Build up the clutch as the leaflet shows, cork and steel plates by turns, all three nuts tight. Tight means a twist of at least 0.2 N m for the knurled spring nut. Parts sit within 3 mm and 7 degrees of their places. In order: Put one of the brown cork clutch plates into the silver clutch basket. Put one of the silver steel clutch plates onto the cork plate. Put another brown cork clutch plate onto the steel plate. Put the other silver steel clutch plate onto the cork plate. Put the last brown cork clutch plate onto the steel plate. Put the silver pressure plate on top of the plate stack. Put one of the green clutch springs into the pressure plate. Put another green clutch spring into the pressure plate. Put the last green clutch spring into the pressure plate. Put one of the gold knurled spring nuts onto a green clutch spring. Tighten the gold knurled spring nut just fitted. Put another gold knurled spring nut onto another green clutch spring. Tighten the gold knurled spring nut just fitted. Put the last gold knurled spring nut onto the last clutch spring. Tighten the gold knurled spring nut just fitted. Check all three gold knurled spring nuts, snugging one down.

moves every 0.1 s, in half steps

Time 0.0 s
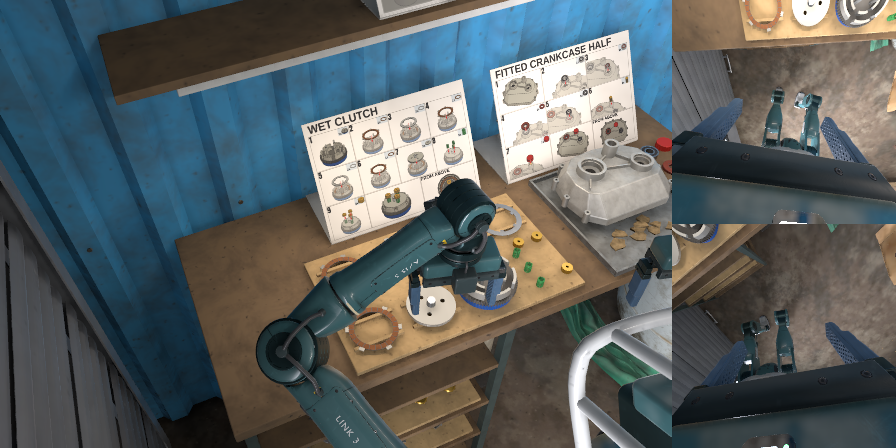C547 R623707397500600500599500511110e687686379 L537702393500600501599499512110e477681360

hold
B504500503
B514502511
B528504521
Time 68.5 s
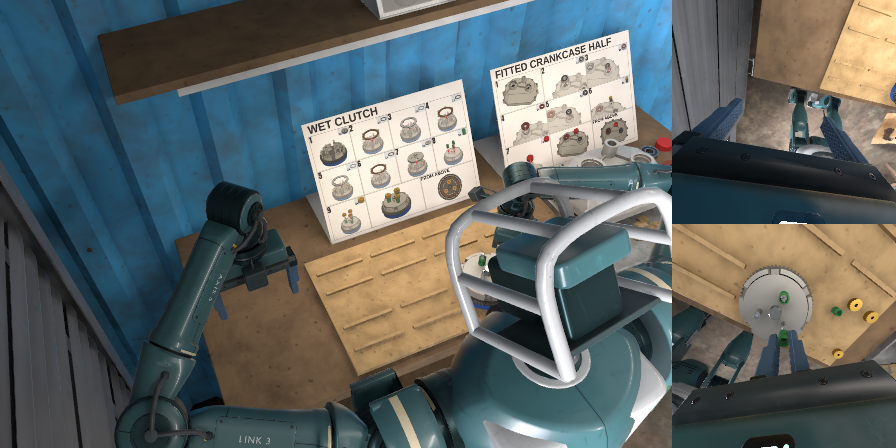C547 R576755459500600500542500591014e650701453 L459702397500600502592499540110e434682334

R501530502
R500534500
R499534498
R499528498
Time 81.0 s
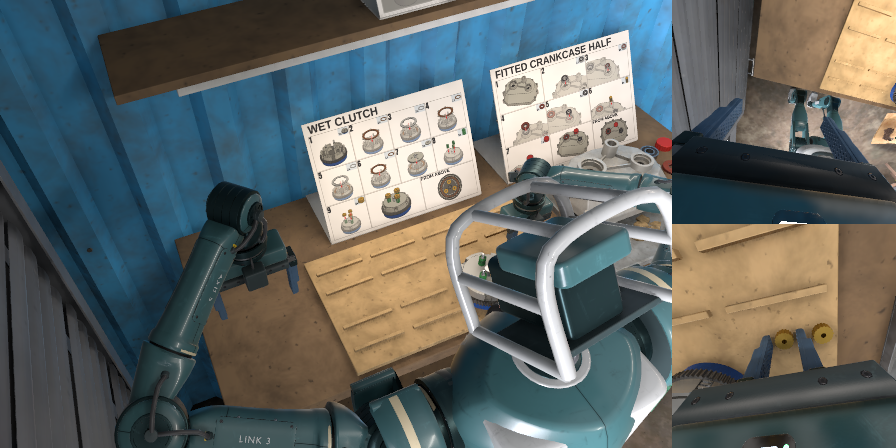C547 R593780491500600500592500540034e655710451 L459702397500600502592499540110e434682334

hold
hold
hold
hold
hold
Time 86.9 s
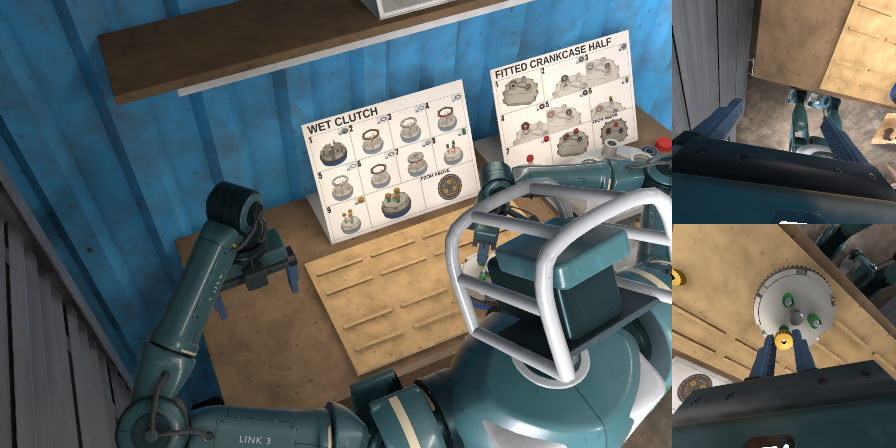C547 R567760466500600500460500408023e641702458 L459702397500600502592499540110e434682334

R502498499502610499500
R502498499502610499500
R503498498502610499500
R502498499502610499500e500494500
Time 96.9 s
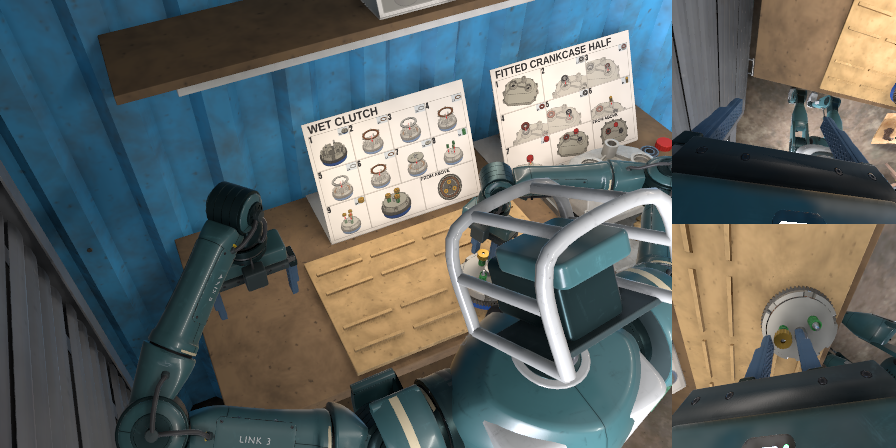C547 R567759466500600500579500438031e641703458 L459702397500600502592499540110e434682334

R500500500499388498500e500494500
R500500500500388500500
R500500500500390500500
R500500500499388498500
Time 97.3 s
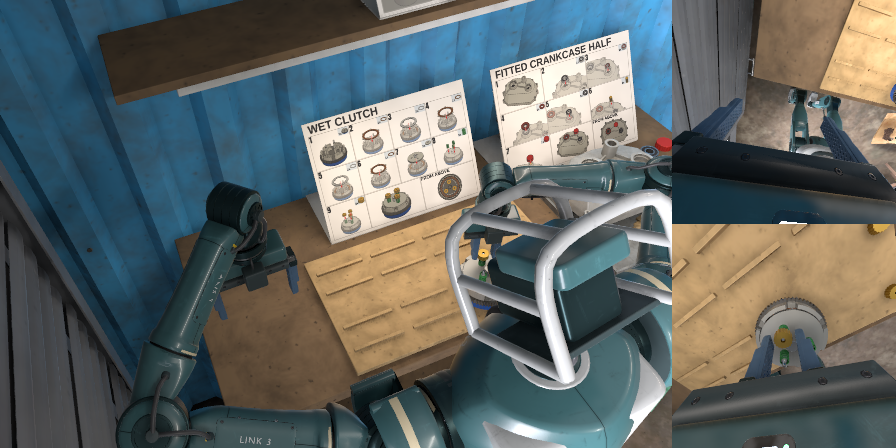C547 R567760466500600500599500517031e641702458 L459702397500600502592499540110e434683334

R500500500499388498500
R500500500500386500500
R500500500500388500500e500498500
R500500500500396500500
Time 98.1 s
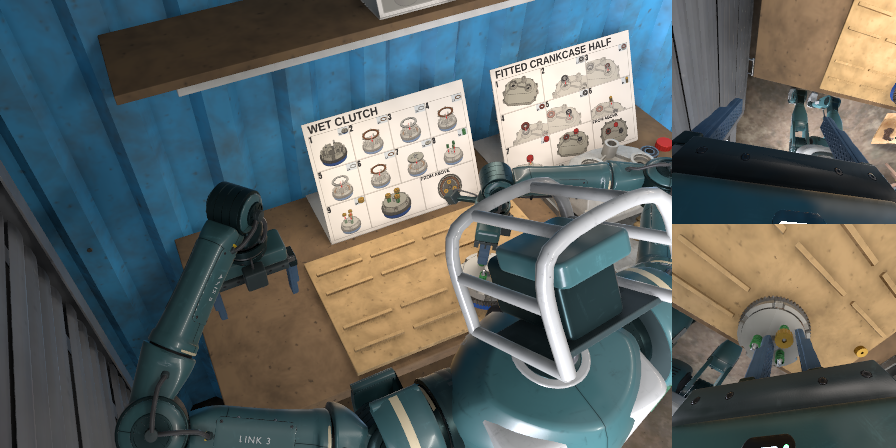C547 R567760466500600500527500596031e641703458 L459702397500600502592499540110e434682334

hold
R500500500500548500491
R500500500500594500500
R500500500500610500491e500496500
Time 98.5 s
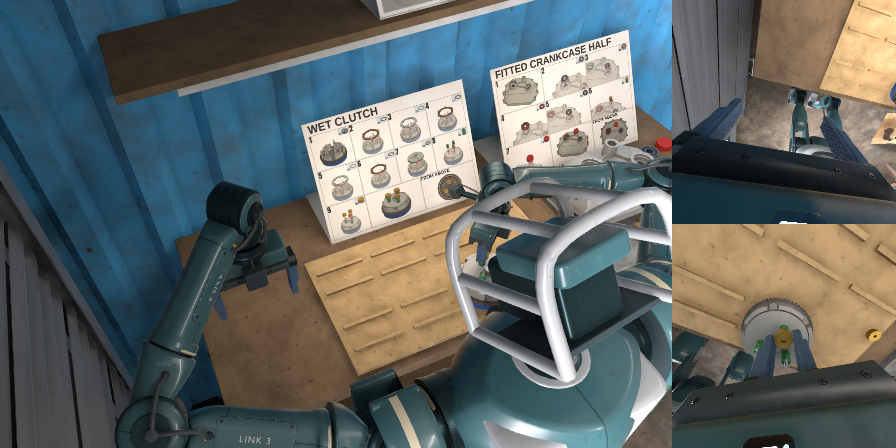C547 R567760466500600500548500588025e641703458 L459702397500600502592499540110e434682334

R500500500500612500500
R500500500500612500500
R500500500500612500491e500496500
R501500502501614502500
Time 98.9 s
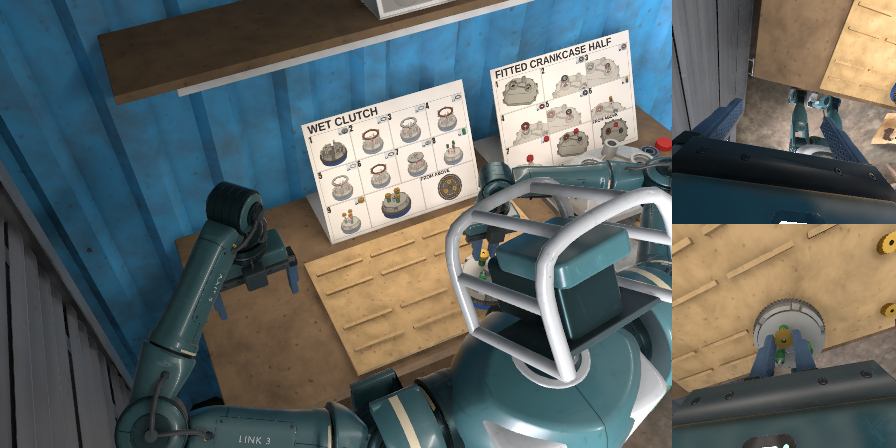C547 R567760466500600500599500513024e641703458 L459702397500600502592499540110e434682334

R501500502501610502500
R501498502500610500500
R503498500502612499500e500496500
R503498500502612499500
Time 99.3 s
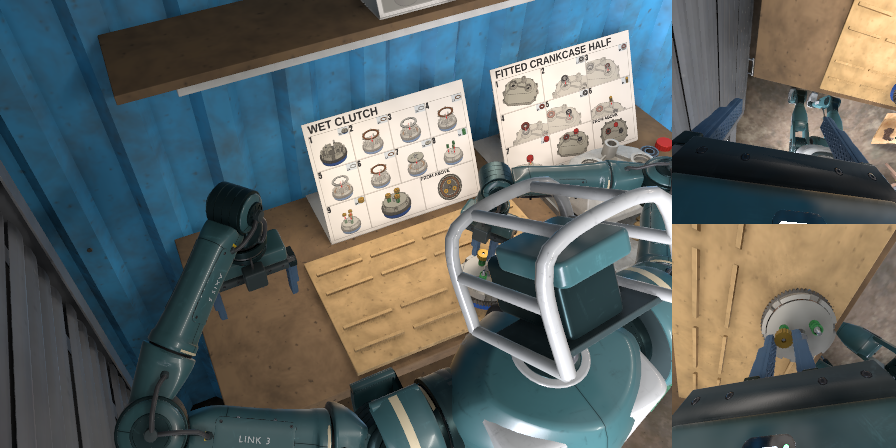C547 R567760466500600499583500444024e641703458 L459702397500600502592499540110e434682334

R503498500502614499500
R503498500503612500500e502494499
R504498499503610500500
R504498499502612499500
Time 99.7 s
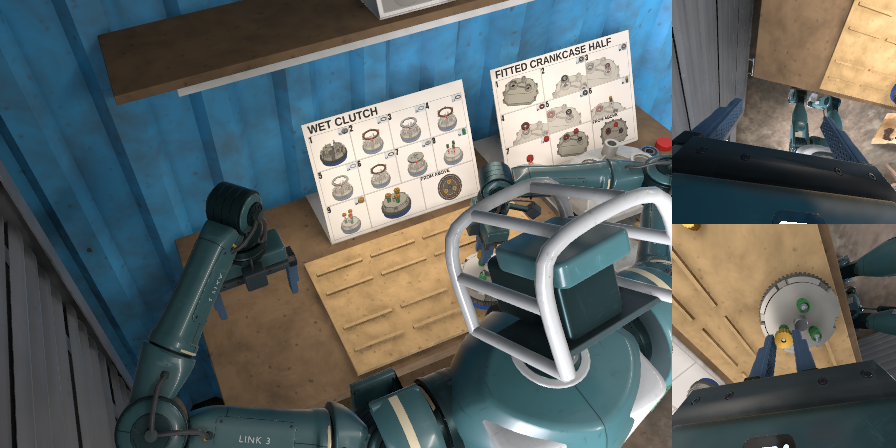C547 R566760466500600500504500400024e641702458 L459702397500600502592499540110e434682334

R504498499500612500500
R504498499502614499500e502490499
R503498498502612499500
R503498498500612500500
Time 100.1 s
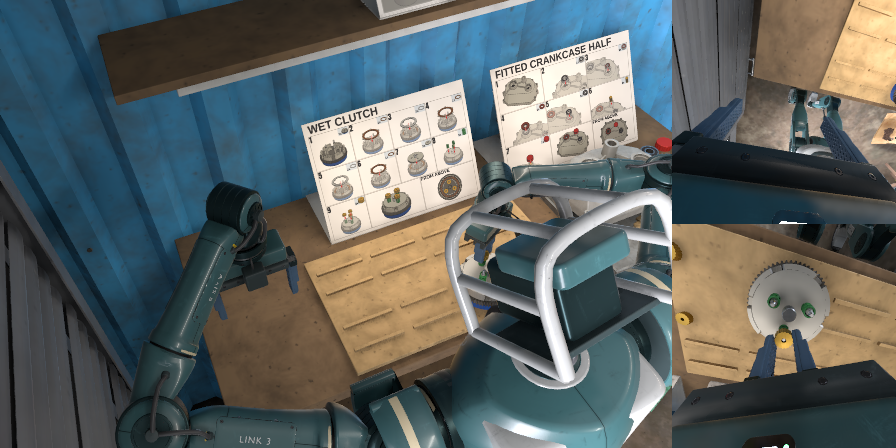C547 R566760466500600500436500423024e641701458 L459702397500600502592499540110e434683334

R503498498500612500500
R503498498500612500500
R503498498500612500500e500496500
R502498496500612500500
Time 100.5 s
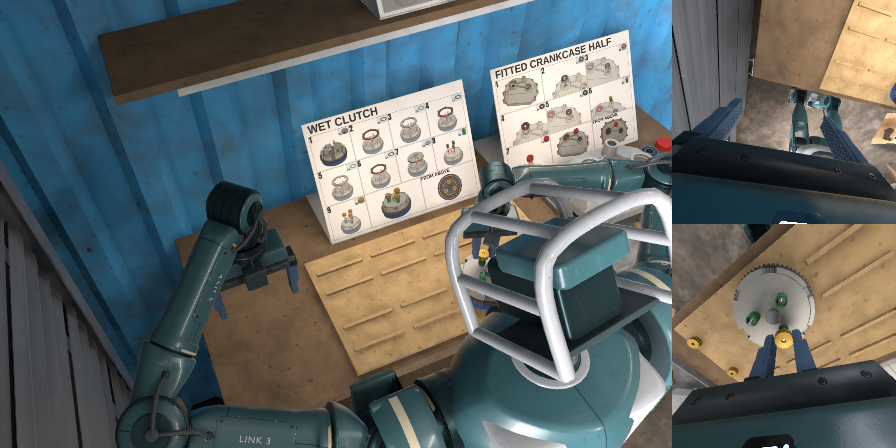C547 R567760466500600500400500506024e641701458 L459702397500600502592499540110e434682334

R502498496500610500500
R502498496500610500500e502492499
R500498497500610500500
R500498497500612500500
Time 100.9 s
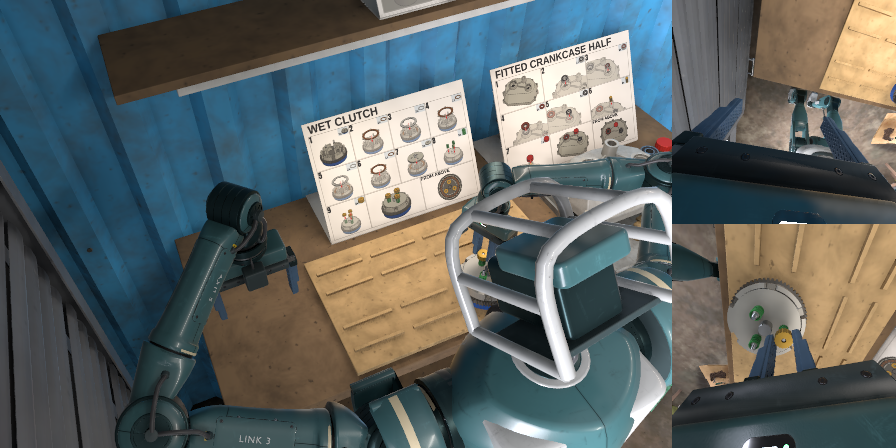C547 R567760466500600500437500577024e641700458 L459702397500600502592499540110e434682334

R500498497500604500500
R500498497500566500500
hold
R499498498500504500500
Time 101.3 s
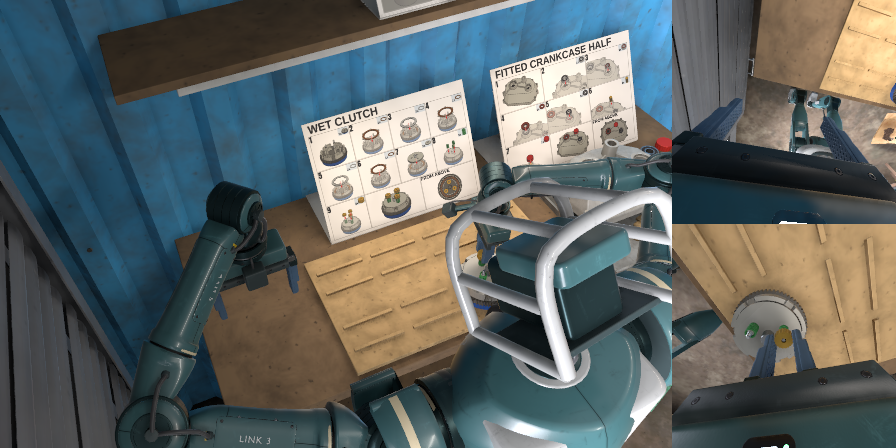C547 R567760466500600500482500598024e641700458 L459702397500600502592499540110e434682334

hold
R499498498500492500515
R499498498500452500507
R500498500500412500500
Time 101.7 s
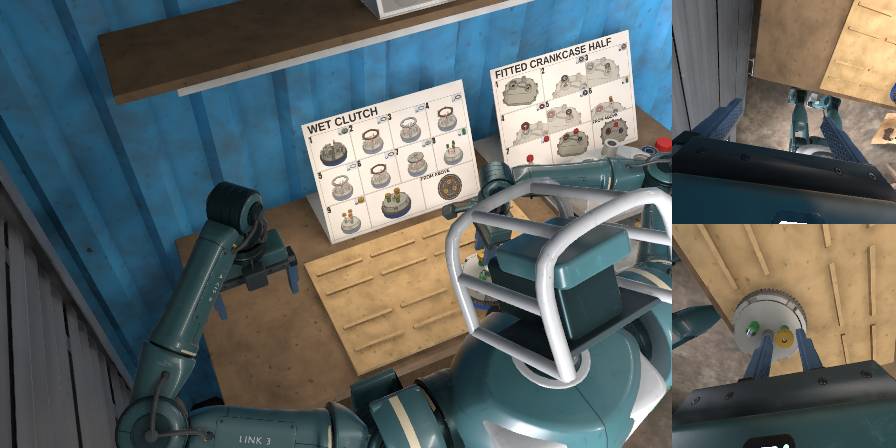C547 R567760466500600500468500595035e641701458 L459702397500600502592499540110e434682334

R501500502500394500500e502496499
R501500502500388500500
R500500500500388500500
R502500499500390500500
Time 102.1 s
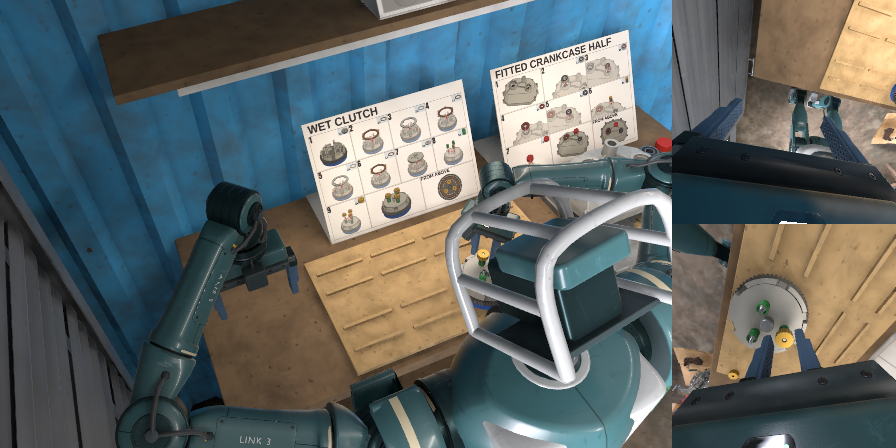C547 R567760466500600500410500543031e641701458 L459702397500600502592499540110e434682334

R500500500500386500500
R500500500499388498500e498500501
R500502500499388498500
R500502500500388500500
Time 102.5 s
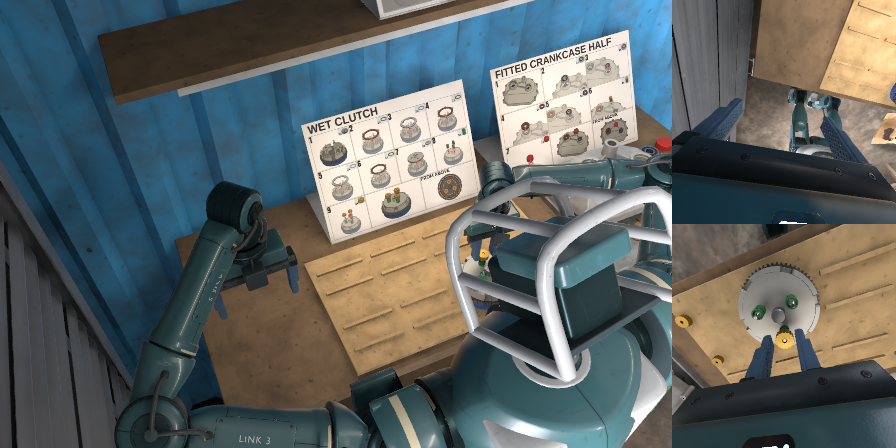C547 R567760466500600500408500461031e641701458 L459702397500600502592499540110e434682334

R500500500500388500500
R500498500500388500500e502494499
R500500500499390498500
R500500500499388498500
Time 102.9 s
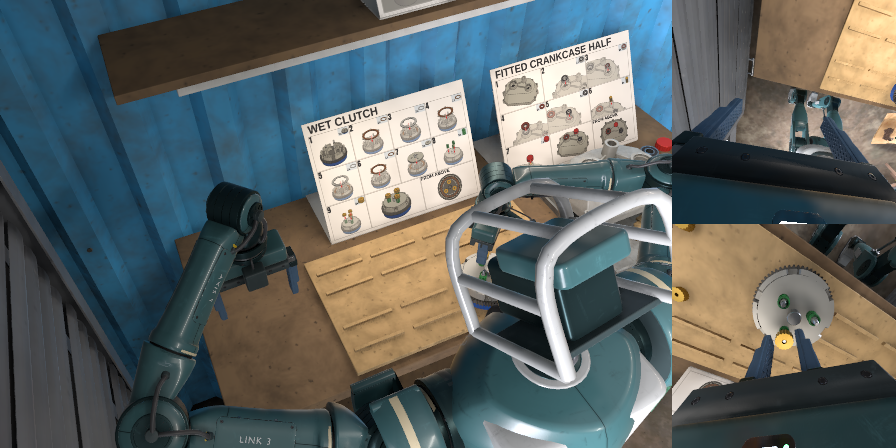C547 R567760466501600500466500406031e641701458 L459702397500600502592499540110e434682334

R500500500498388501500
R500500500498388501500
R500500500500388500500
R500500500500388500500e500498500
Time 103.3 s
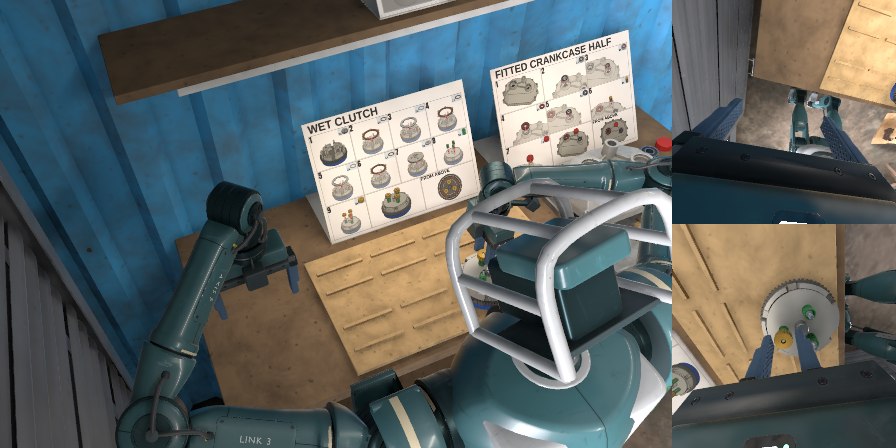C547 R567760466500600500547500412031e641703458 L459702397500600502592499540110e434682334

R500500500499386498500
R500500500500388500500
R500500500500390500500
R500500500500390500500
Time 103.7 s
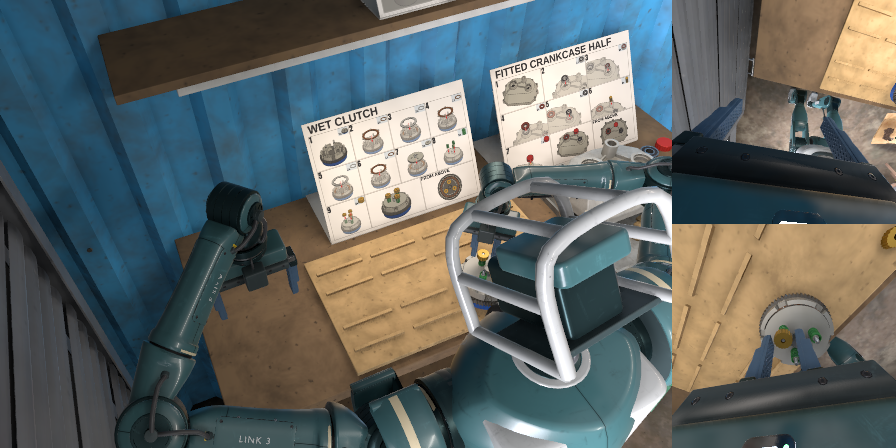C547 R567760466500600500597500476031e641703458 L459702397500600502592499540110e434682334

R500500500499390498500e500494500
R500500500499388498500
R500498500500390500500
R500500500500388500500
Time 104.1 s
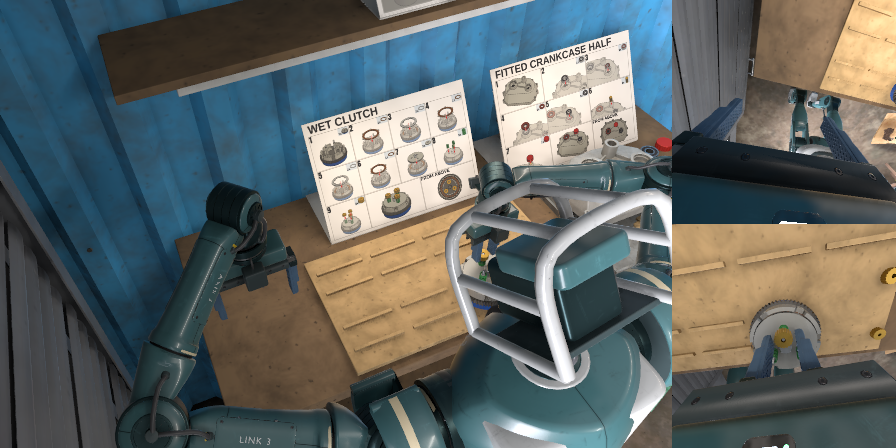C547 R567759466500600500583500555031e641703458 L459702397500600502592499540110e434682334

R500502500500388500500
R499500498499394498500
R500500500500436500500
R500500500500476500500
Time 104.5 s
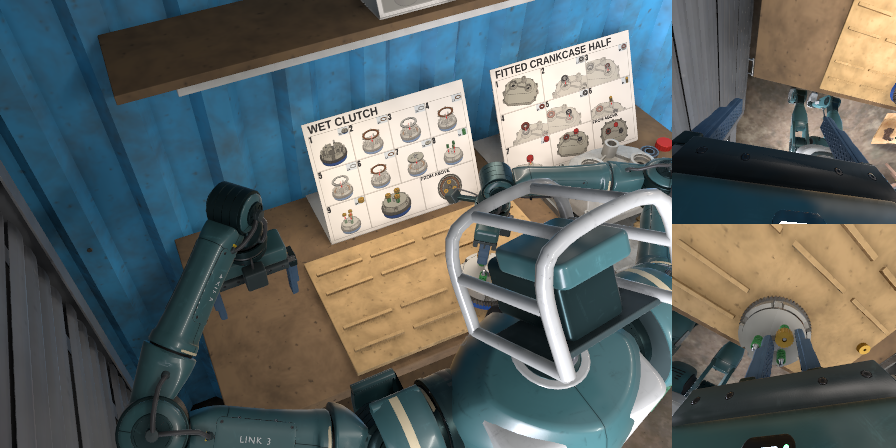C547 R567760466500600500531500595031e641704458 L459702397500600502592499540110e434682334

hold
hold
R498500501500548500491e500490500
R500500500500594500500
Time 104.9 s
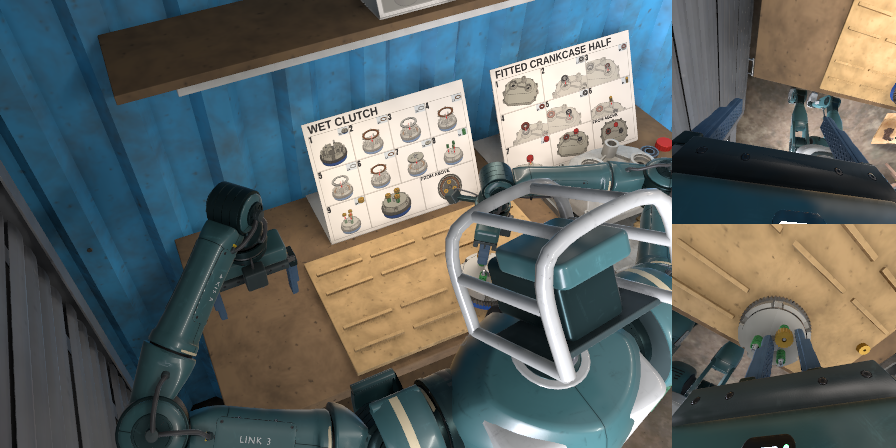C547 R567760466500600500539500592029e641703458 L459702397500600502592499540110e434682334

R500500500500610500500
R500500500500612500491
R500500500500612500500
R500500500501612502500e502494499
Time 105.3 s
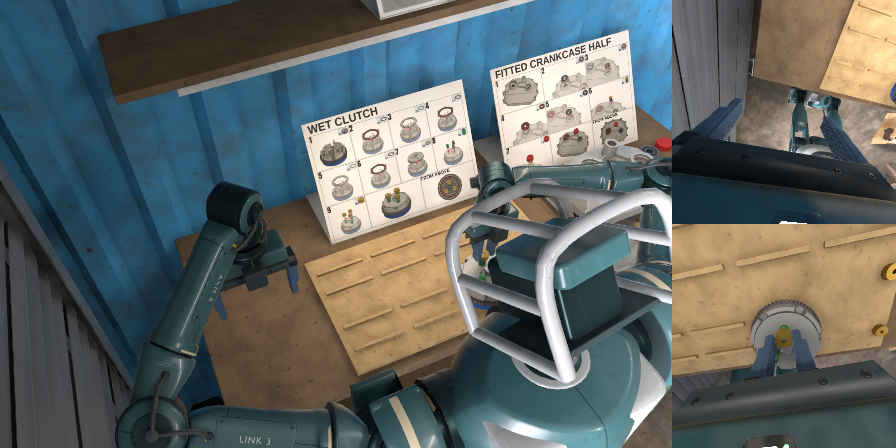C547 R567760466500600500594500534024e641703458 L459702397500600502592499540110e434682334

R502500499503612500500
R502500499500612500500
R502500499500614500500
R503500500500612500500
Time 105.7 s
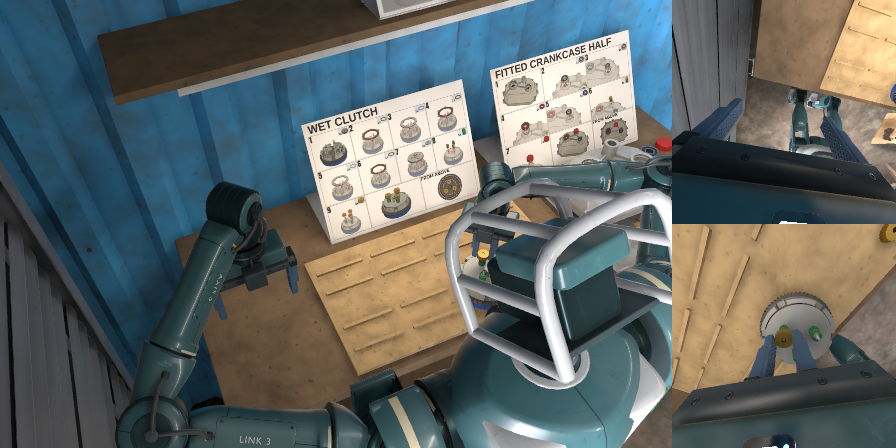C547 R567760466500600500588500453024e641702458 L459702397500600502592499540110e434682334

R503500500500612500500e502492499
R503500500500612500500
R503500500502614499500
R503500500502612499500
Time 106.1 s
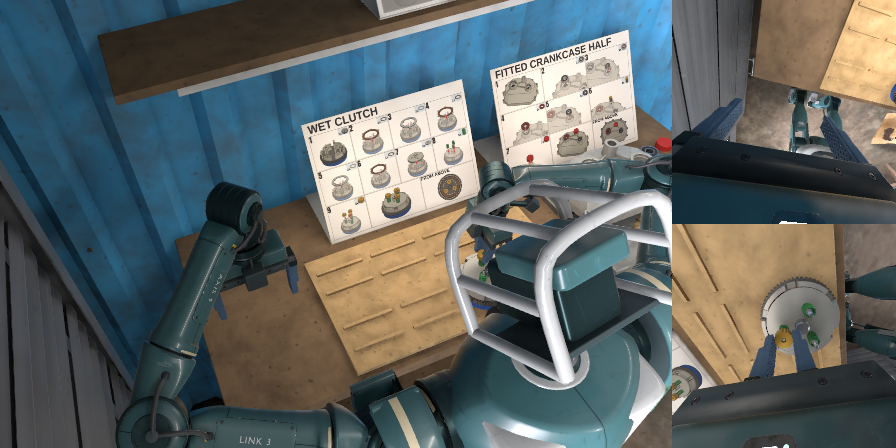C547 R567760466500600500535500406024e641702458 L459702397500600502592499540110e434683334

R502500499502612499500
R503500498503610500500
R503500498503612500500e502492499
R503500498500612500500
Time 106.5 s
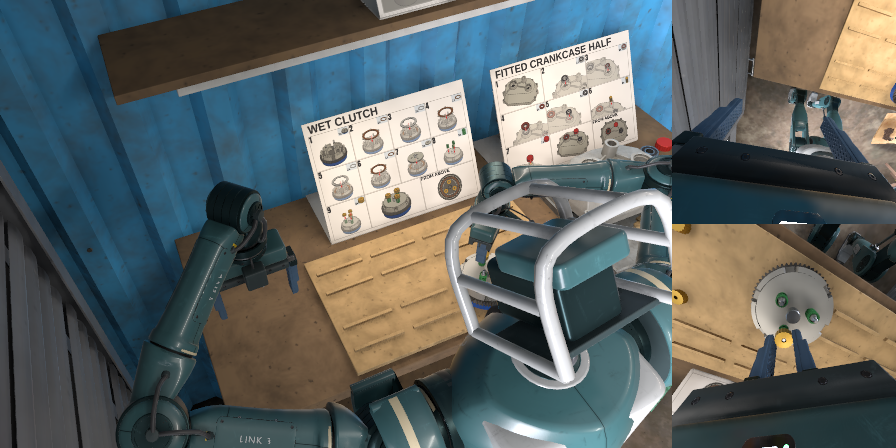C547 R567760466500600500445500417024e641701458 L459702397500600502592499540110e434682334

R503500498500612500500
R503500498500612500500
R503500498500612500500
R503498498500614500500
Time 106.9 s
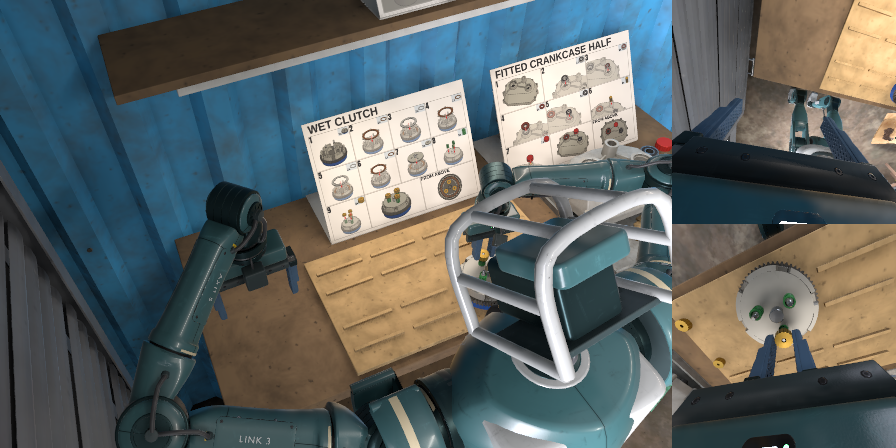C547 R567760466500600501403500475024e641701458 L459702397500600502592499540110e434682334

R502498499500610500500e500494500
R502498499498610501500
R502498499498612501500
R502498499500610500500
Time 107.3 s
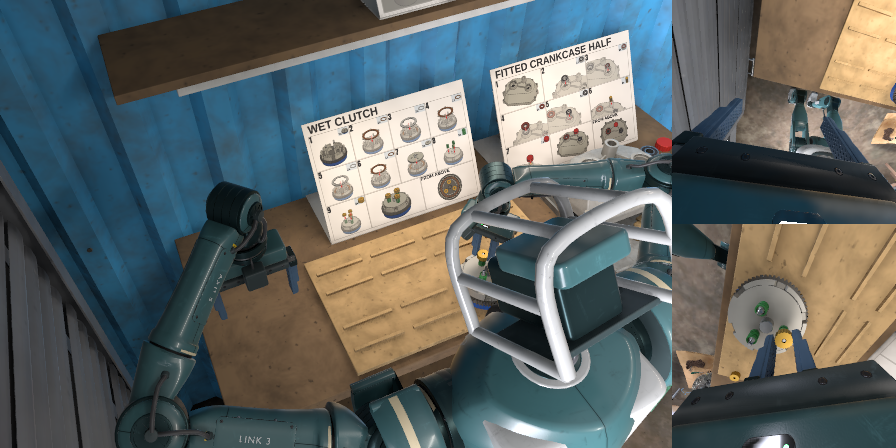C547 R567760466500600500422500562023e641701458 L459702397500600502592499540110e434682334

R502498499500584500500e497490500
R502498499500554500500
R500500500500476500500
hold
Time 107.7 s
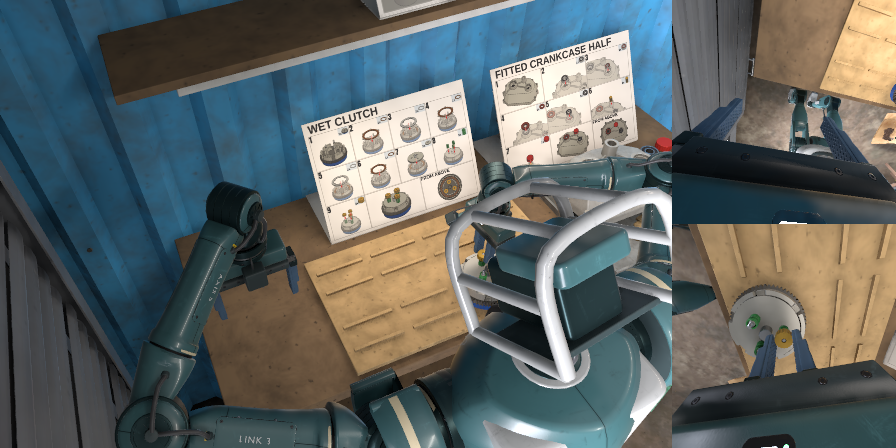C547 R567760466500600500452500588023e641700457 L459702397500600502592499540110e434682334

hold
hold
hold
R500500500500498500515
R500500500500498500510
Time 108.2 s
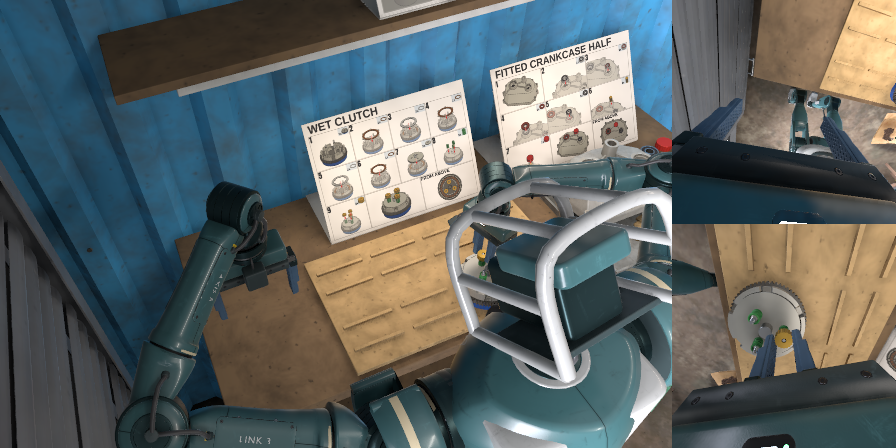C547 R567760466500600500438500578026e641700457 L459702397500600502592499540110e434682334

hold
hold
hold
hold
R502480499500496500500
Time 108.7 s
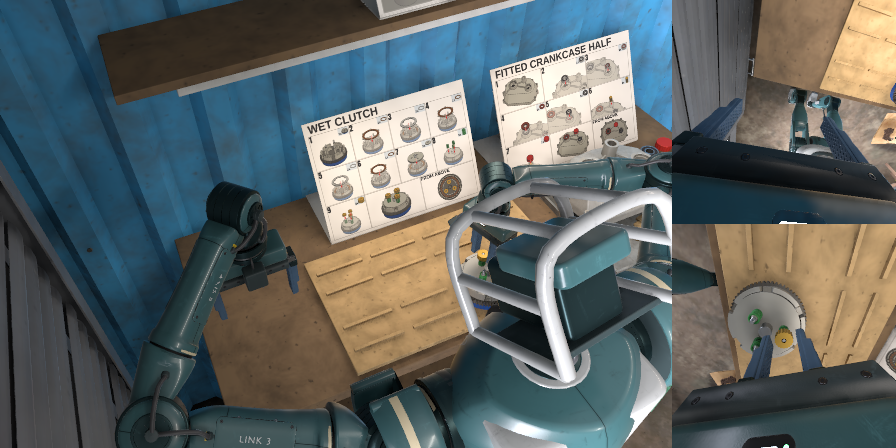C547 R567759466500600500437500578033e641700458 L459702397500600502592499540110e434682334

R504462499500486500500
R516464501500460500500
R531478504500434500500
R548494507500416500500
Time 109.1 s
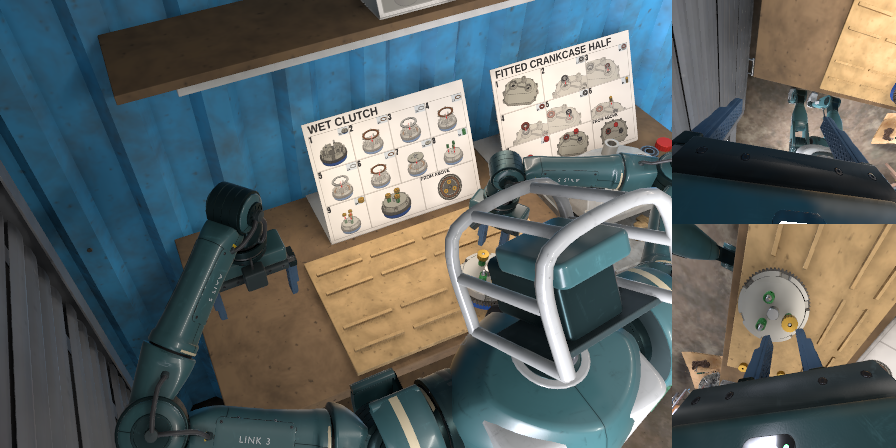C547 R571753466499600500414499550033e644699456 L459702397500600502592499540110e434682334

R560506507499410498500
R569516505500406497500
R573522507500402500500
R574526509500404500500
